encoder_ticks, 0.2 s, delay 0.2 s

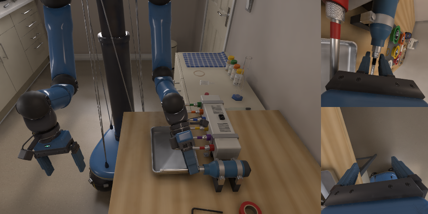R joints 3 34 87 9 -108 -166, 653 -212 956, 21 13 -97, -21 -96 -18, 94. L joints -7 23 88 -14 -63 -86, 728 178 933, 75 11 -65, 66 -13 74, 27. Torso joints 660. Camera 1108 -27 1520, -76 19 -62, 23 97 1
2080,2433,3034,2145,818,158,94,1963,2306,3045,1892,1333,1065,27,660

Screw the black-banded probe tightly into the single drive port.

2080,2433,3033,2145,818,158,94,1963,2307,3045,1892,1332,1065,19,660
